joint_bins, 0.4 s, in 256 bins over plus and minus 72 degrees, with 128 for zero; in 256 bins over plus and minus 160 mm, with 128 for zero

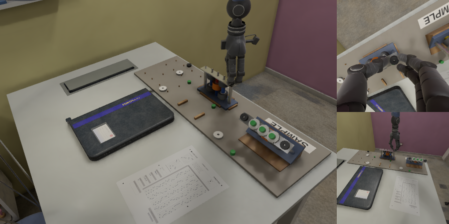R joints 93 77 -110 80 -74 2 -105, 633 -807 153, -3 -1 -100, -95 -32 3, 22, tips 0 -23 176, 15 22 178, -15 22 178. Torso joints 791. Base. Camera -230 -836 705, 72 25 -65, 27 -96 -7

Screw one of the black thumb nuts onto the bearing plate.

128 128 127 129 129 127 93 38 128 128 128 128 128 128 128 128 128 128 128 128 128
